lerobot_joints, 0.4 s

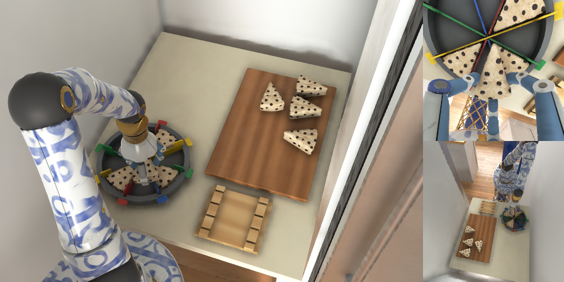R joints -45 27 -33 125 26 34 89, 410 106 98, 0 0 -100, -9 -100 0, 49, tips 0 -33 146, 28 16 146, -28 16 147. Torso joints 574. Base. Camera -169 -293 1167, 54 20 -82, 30 -95 -3
{"j1.pos": -45.0, "j2.pos": 27.3, "j3.pos": -32.5, "j4.pos": 125.3, "j5.pos": 25.7, "j6.pos": 34.1, "j7.pos": 88.9, "grip.pos": 35, "thumb_x.pos": 0.0, "thumb_y.pos": -32.8, "thumb_z.pos": 146.0, "index_x.pos": 28.0, "index_y.pos": 15.9, "index_z.pos": 146.2, "middle_x.pos": -28.5, "middle_y.pos": 15.8, "middle_z.pos": 146.6, "t1.pos": 574.1, "forward.pos": 0.0, "left.pos": 0.0, "turn_left.pos": 0.0}

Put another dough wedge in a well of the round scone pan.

{"j1.pos": -47.5, "j2.pos": 27.9, "j3.pos": -32.2, "j4.pos": 126.9, "j5.pos": 27.8, "j6.pos": 32.6, "j7.pos": 93.5, "grip.pos": 24, "thumb_x.pos": 0.0, "thumb_y.pos": -28.0, "thumb_z.pos": 144.7, "index_x.pos": 22.0, "index_y.pos": 12.5, "index_z.pos": 144.4, "middle_x.pos": -22.5, "middle_y.pos": 12.4, "middle_z.pos": 145.1, "t1.pos": 574.2, "forward.pos": -0.1, "left.pos": 0.0, "turn_left.pos": 0.0}
